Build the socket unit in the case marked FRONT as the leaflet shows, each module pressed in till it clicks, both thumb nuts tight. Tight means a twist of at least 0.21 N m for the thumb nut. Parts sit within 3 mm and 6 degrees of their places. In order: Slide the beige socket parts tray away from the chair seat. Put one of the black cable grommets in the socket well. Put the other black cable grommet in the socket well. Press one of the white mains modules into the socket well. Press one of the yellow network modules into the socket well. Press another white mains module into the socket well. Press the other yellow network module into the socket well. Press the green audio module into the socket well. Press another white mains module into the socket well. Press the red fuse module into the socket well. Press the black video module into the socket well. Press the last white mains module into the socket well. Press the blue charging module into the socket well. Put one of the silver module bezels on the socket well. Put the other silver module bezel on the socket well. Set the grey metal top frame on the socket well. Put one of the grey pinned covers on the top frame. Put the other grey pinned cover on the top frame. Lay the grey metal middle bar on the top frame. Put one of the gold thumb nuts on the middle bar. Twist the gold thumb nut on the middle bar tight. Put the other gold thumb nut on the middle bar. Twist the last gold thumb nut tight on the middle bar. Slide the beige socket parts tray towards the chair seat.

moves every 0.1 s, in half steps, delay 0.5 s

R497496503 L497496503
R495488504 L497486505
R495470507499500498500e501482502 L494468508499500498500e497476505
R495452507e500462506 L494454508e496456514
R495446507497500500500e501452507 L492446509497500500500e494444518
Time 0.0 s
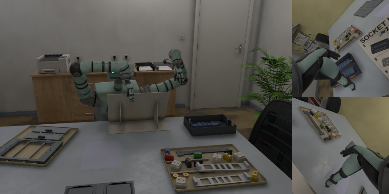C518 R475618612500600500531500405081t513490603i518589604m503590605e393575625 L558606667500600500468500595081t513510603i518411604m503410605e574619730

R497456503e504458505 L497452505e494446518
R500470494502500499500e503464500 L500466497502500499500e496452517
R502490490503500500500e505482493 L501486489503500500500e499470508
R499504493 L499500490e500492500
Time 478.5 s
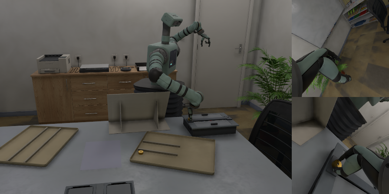C518 R575661629499600500505500600011t512523604i512556605m505537554e515582612 L641562826500600500408500539034t512493605i512428605m505463562e569555873

R499498498500526500500
R499498498500520500500t511523492
R499498498500516500500
R500498497500512500500t513524491i504476490
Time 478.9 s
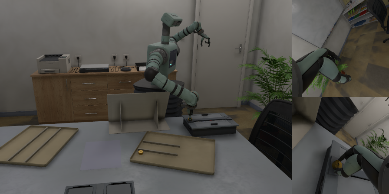C518 R574661629500600500531500595010t507523603i512555605m505537553e509581613 L641562826500600500408500539034t512493605i512428605m505463562e569555873

R500498497500510500500
R499498498t514524491
hold
Rt514523491i499476489
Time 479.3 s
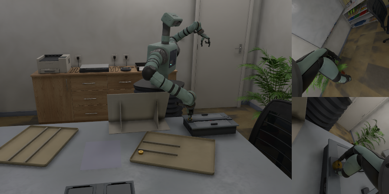C518 R574661630500600500547500588010t505524603i513554605m505537553e505580613 L641562826500600500408500539034t512493605i512428605m505463562e569555873

hold
Rt511518495i499479492
Rt504507499i503493499
R497496497t501501500i505500501
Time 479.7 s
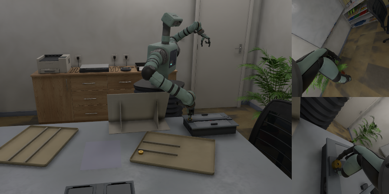C518 R575661629500600500552500586009t507524603i519554605m505537553e504579613 L641562826500600500408500539034t512493605i512428605m505463562e569555873

Rt500500499i502501500
Rt500499500i501501500
Rt500498500i501501500
Rt501493500i501505499m500500501
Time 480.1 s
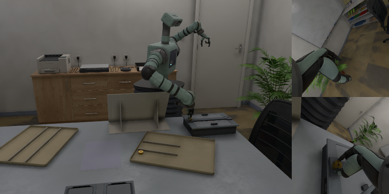C518 R574661630500600500551500586011t507523604i515554605m505537553e504579613 L641562826500600500408500539034t512493605i512428605m505463562e569555873

Rt504493500i499509499m500499505
Rt504494501i496507500m500499506
Rt504497501i496503500m500499506
Ri496500500m500500505
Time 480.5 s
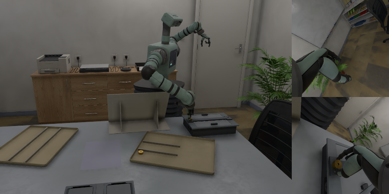C518 R574661629500600500552500586013t507522603i518557606m505537553e504579613 L641562826500600500408500539034t512493605i512428605m505463562e569555873

R500498500500494500500t502501500i497499499
R501498502500462500500i498499500
R503498500499428498500t501501500
R504498499500412500500m500500501
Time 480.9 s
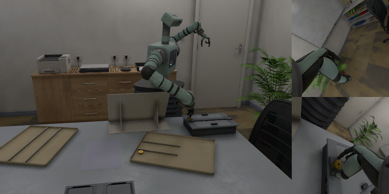C518 R574661629500600500552500586023t510515604i517565606m505536558e504579613 L641562826500600500408500539034t512493605i512428605m505463562e569555873

R502498499500408500500
R500496500500406500500
R500494500498414501500
R500496500498446501500
